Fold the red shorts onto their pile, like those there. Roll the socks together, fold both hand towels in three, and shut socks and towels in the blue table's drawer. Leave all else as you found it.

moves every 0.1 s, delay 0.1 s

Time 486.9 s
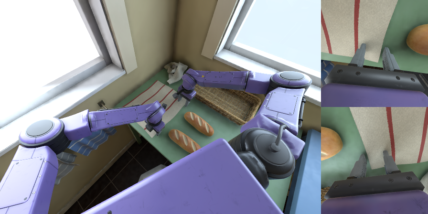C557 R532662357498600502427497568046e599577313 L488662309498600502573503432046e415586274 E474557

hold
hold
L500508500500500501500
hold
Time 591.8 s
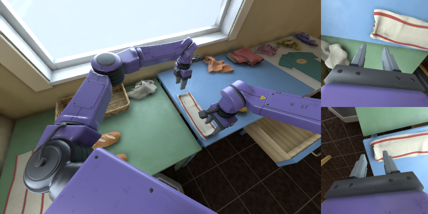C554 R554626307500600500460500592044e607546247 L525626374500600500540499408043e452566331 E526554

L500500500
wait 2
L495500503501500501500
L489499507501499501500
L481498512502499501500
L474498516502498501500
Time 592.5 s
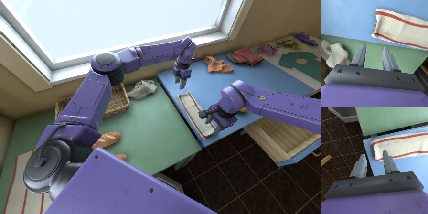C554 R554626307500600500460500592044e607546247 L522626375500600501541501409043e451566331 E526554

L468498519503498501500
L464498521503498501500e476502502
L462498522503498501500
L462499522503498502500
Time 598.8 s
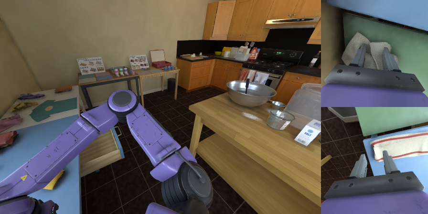C530 R407636265500600500419500442044e455556329 L323670173492599493578511562043e406595154 E424530

hold
hold
hold
hold
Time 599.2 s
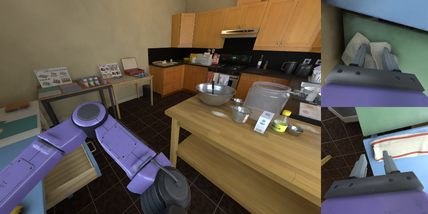C528 R403637255500600500426500433044e443556324 L330671153493599493570511571043e414595144 E417529

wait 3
E503500
E519502
E545506
E577511
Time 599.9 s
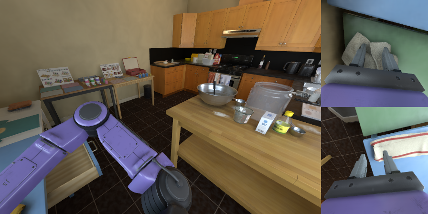C529 R404637257500600500424500435044e446556326 L328671158492599493572511569043e412595146 E419529

E608515
E635519
E655521
E666523
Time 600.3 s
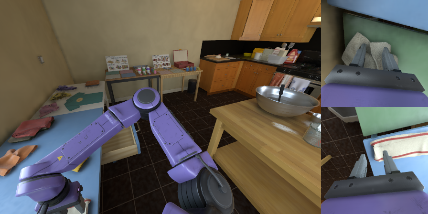C533 R432635299500600500402500481044e503554337 L317669251490599497597511524043e384594199 E449533

E669524
E664523
E650521
E628517
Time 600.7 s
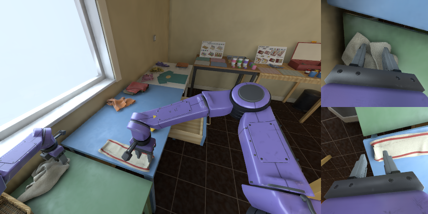C538 R493633323499600500412500548044e572552308 L373667358491599505590511457043e393591276 E488538

R500500500500500499500 E599514
E565509
hold
hold
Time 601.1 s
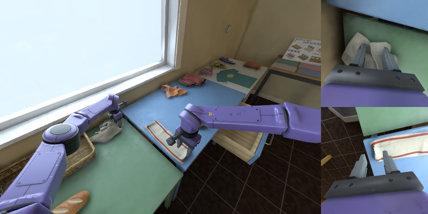C541 R525631319500600500432500574044e594551279 L423665391492599507571511430043e415590307 E507541

hold
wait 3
L501501500500500500494
L501501499
L502501498500500500490
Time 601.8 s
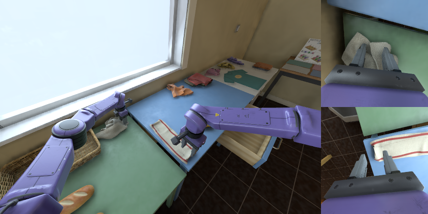C541 R528631318500600500435500576044e596551276 L428665394493599508569510428043e417590310 E509541

L503501498500500500490
L503500497500500500490
L503500497500500500490
L503500497500500500490
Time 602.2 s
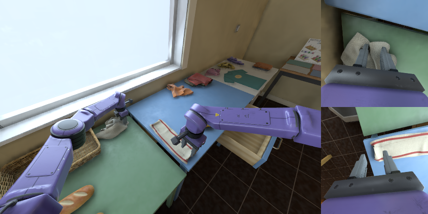C541 R528631318500600500435500576044e596551276 L429665393493599507569510428023e416590309 E509541

L503500497500500500494
L503500497500500500490
L503500496
L503500496500500500493
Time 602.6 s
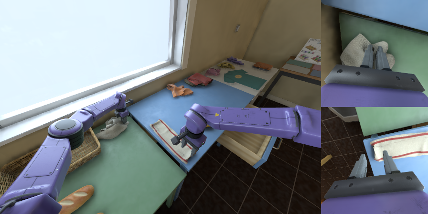C541 R528631318500600500435500576044e596551276 L430665392493599508569510428013e414589309 E509541

L503500496500500500493
L503500497
L503500497
L503500497
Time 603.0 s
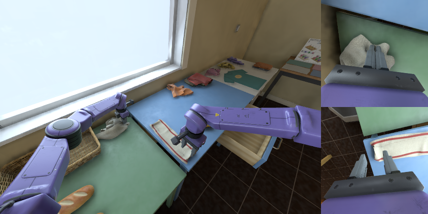C541 R528631318500600500435500576044e596551276 L431665391493599508569511428005e413589309 E509541

hold
hold
hold
hold
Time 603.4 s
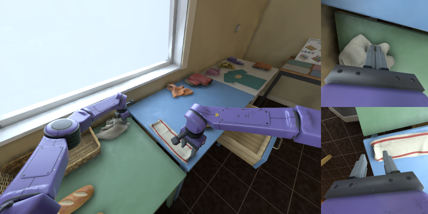C541 R528631318500600500435500576044e596551276 L432665390493599508569511428005e413588308 E509541

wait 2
L501497499
L501492497
L502486495499500499500
L502481494
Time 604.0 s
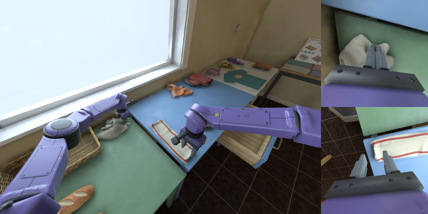C541 R528631318500600500435500576044e596551276 L432665390493599507569510428005e412588308 E509541

L502477493499500498500
L503473492499500498500
L503471491498500498500
L504471491
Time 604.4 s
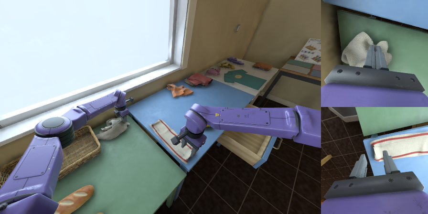C541 R528631318500600500435500576044e596551276 L433657387495600507569509428005e407583307 E509541

L503473491498500499500
L503475492498500499500
L502479493
L502484495499500499500
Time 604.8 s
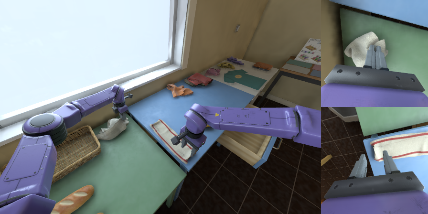C541 R528631318500600500435500576044e596551276 L434648385496600505569506428005e404579306 E509541

hold
L501495498
hold
hold
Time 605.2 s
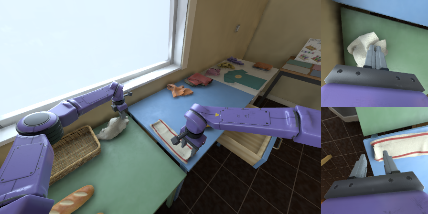C541 R528631318500600500435500576044e596551276 L434645384496600504569505428005e404577305 E509541

hold
L500500500
hold
R500499500500500502500 L500495499499499500500
R500499500499501503500 L501488498499498500500
R501498499499502506500 L502476495499495499500
R502497499498504508500 L503467493500493499500e493487496
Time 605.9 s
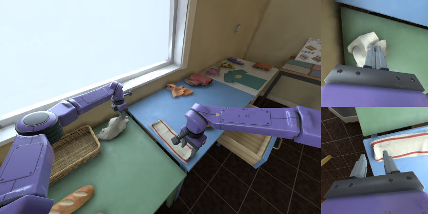C541 R528631318498600499435499576044e597551276 L434643383497600503570505429005e403576305 E509541

R503496499497504510500 L504459490500491499500e490485493
R504495499497505511500 L505453489499490499500
R503494499496505512500 L507451487499490499500
R503494499497506512500 L507450487498489499500
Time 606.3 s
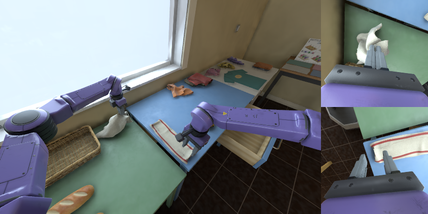C541 R529630318488599497439495579044e603555273 L435630381498600503577504436005e401570303 E509541

R503495499496506512500 L508451486498489499500
R504494499497505512503 L509452486498489499500
R504494500496505513500 L510453486499489498500
R504494500496505513500 L511455486499489498500
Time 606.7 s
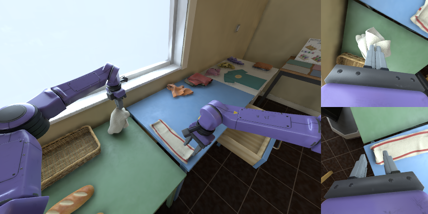C541 R530628318474596494445490583047e609559269 L438615376498600501584502445005e400564301 E509541

R504494500496506513500 L512456485499488499500
R503494499497505512500 L512458485499487499500
R503494500497506512500 L513459485499485500500
R503494499496505512500 L515459484499483500500
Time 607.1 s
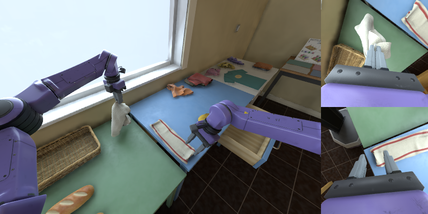C541 R531626318461592492451486586047e614563265 L441601372500600501590500457005e400558299 E509541

R504494500496506513500 L516460483499481500500
R504493500497505513500 L517460482500480500500
R504493500497506513500 L518461481500480500500
R504493500497505513500 L519460480500480500500
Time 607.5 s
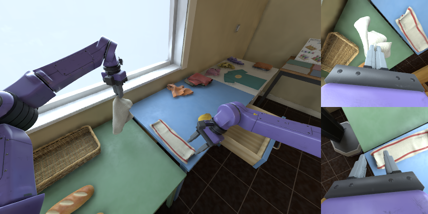C541 R532624318448585491459484590047e618567261 L446588366500600500597500477005e402552298 E509541

R504493500496505513500 L520462479500480500500
R504493500496505512503 L520463479500480500500
R504493500496506512500 L521465478499480500500
R504493501496506512500 L521466478499480500500
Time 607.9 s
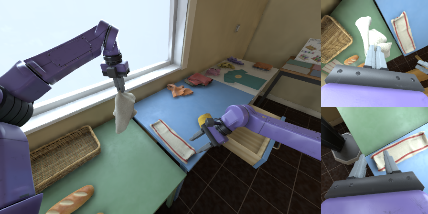C541 R533622318438578491465483592047e620570258 L452578361500600501600500496005e403547296 E509541

R504493501497506513500 L521467478499480500500
R504493500497505513500 L521469478500481500500
R504493500497505513500 L521471478500481500500
R505492500496505512500 L520474478500481500500e509490498
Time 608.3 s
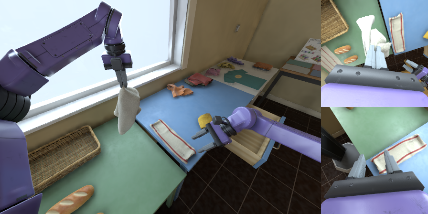C541 R534620318427568493474482595050e623573254 L459567354500600500598500518005e407542295 E509541

R505492501496505512500 L519476479500480500500
R505492501496506512500 L519479480500480500500
R504493501497506513500 L519480481499480500500
R505493501497506513503 L519481481499480500500
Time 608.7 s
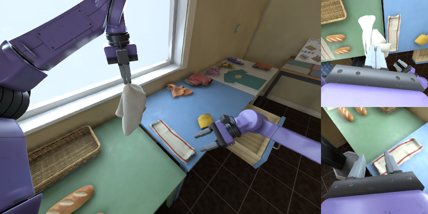C541 R536617318417556495483483597050e625577249 L466559346500600501591500541005e410538294 E509541

R505493500497505513500 L519481482500480500500e512486494
R505492500496505513500 L519482482500480500500e512485492
R505492501496505512500 L519483483500480500500e513485492
R505491501496506512500 L519484483500480500500e513486492
